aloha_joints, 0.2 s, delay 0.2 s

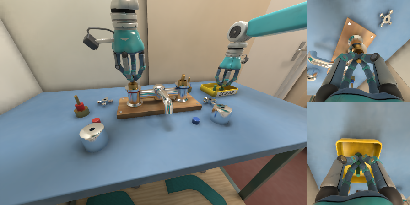R joints 70 57 -71 53 91 -82 -132, 574 -455 39, -1 -1 -100, -79 62 0, 5, tips 0 -10 122, 8 0 122, 0 8 122, -10 0 122. L joints 122 16 -120 76 -51 51 138, 501 -16 121, 16 -3 -99, 28 96 2, 5, tips 0 9 122, 9 0 122, 0 -9 122, -9 0 122. Torso joints 445. Base. Camera 166 -18 213, 85 -17 -50, -20 -98 0
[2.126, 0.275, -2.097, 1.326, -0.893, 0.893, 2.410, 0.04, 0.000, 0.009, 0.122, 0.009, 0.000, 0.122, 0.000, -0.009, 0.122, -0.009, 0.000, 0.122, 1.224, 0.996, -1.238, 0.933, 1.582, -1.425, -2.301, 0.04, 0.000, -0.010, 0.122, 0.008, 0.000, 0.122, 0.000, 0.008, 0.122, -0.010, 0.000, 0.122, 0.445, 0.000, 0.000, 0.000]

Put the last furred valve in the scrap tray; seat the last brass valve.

[2.123, 0.274, -2.098, 1.325, -0.894, 0.891, 2.410, 0.00, 0.001, -0.018, 0.100, -0.028, 0.000, 0.086, 0.001, 0.029, 0.086, 0.026, 0.000, 0.089, 1.219, 0.992, -1.239, 0.927, 1.581, -1.418, -2.302, 0.00, -0.001, 0.019, 0.098, -0.027, -0.002, 0.088, -0.002, -0.027, 0.089, 0.028, -0.002, 0.085, 0.445, 0.000, 0.000, 0.000]
